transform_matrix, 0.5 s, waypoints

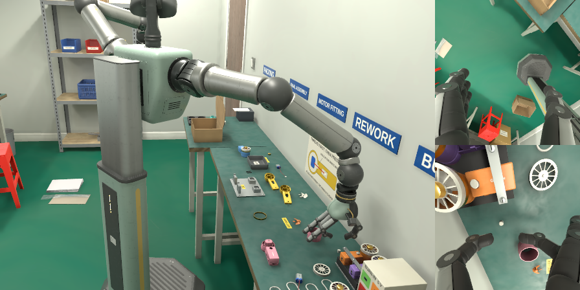R 211 -783 57, -1 0 -100, -73 68 1, 39, tips 0 -32 130, 23 102 130, 0 25 129, -23 101 130. L 314 462 376, 0 0 -100, 0 -100 0, 126, tips 0 76 145, 23 -74 147, 0 -74 147, -23 -74 147. Base. Camera -759 -1164 727, 67 65 -35, 71 -71 4
right matrix: -0.679 -0.735 -0.006 0.211 -0.735 0.679 0.004 -0.783 0.001 0.007 -1.000 0.057; gripper: 0.039; thumb: 0.000 -0.032 0.130; index: 0.023 0.102 0.130; middle: 0.000 0.025 0.129; ring: -0.023 0.101 0.130
left matrix: 1.000 0.000 -0.002 0.314 0.000 -1.000 -0.001 0.462 -0.002 0.001 -1.000 0.376; gripper: 0.126; thumb: 0.000 0.076 0.145; index: 0.023 -0.074 0.147; middle: 0.000 -0.074 0.147; ring: -0.023 -0.074 0.147
base: 0.000 0.000 0.000

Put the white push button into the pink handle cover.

right matrix: -0.672 -0.740 0.000 0.220 -0.740 0.672 0.001 -0.789 -0.001 0.000 -1.000 0.044; gripper: 0.046; thumb: 0.000 -0.033 0.129; index: 0.023 0.103 0.129; middle: 0.000 0.031 0.130; ring: -0.023 0.103 0.129
left matrix: 1.000 0.000 -0.001 0.314 0.000 -1.000 -0.001 0.463 -0.001 0.001 -1.000 0.376
